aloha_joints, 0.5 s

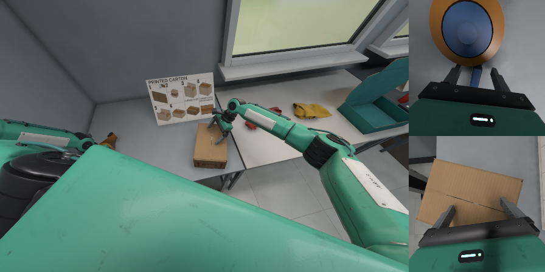R joints 66 5 -89 66 100 -70 -77, 545 135 930, -35 40 -85, 75 66 0, 110. L joints 27 98 -91 101 85 -26 50, 218 652 835, 0 0 -100, 70 -72 0, 70. Torso joints 786. Base. Camera 119 28 1565, 52 20 -83, 36 -93 0
[0.476, 1.710, -1.590, 1.758, 1.476, -0.461, 0.873, 0.63, 1.144, 0.085, -1.547, 1.151, 1.741, -1.217, -1.347, 1.00, 0.786, 0.000, 0.000, 0.000]

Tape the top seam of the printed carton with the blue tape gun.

[0.465, 1.676, -1.598, 1.727, 1.455, -0.439, 0.894, 0.63, 1.137, 0.084, -1.552, 1.147, 1.731, -1.204, -1.354, 1.00, 0.786, 0.000, 0.000, 0.000]
